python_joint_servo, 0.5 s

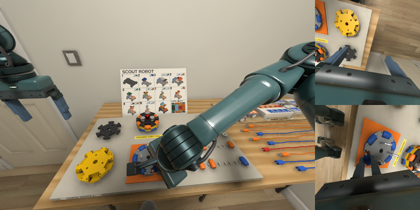R joints 116 21 -108 138 -102 65 0, 304 -20 65, 31 18 -93, 81 47 36, 18. L joints 116 64 -88 104 -72 111 -136, 402 322 222, 0 0 -100, 0 100 0, 110. Torso joints 296. Base. Head -4 32. Camera 119 -6 426, 84 -6 -53, -7 -100 0
right.servo_j([2.016, 0.371, -1.893, 2.409, -1.788, 1.140, -0.003])
right.gripper.move(0.018)
left.servo_j([2.017, 1.123, -1.541, 1.822, -1.261, 1.934, -2.381])
left.gripper.move(0.110)
torso.move(0.296)
base.move(0.000, 0.000, 0.000)
head.move(-0.069, 0.561)

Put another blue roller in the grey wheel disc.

right.servo_j([1.969, 0.345, -1.933, 2.385, -1.859, 1.131, 0.018])
right.gripper.move(0.010)
head.move(-0.067, 0.564)
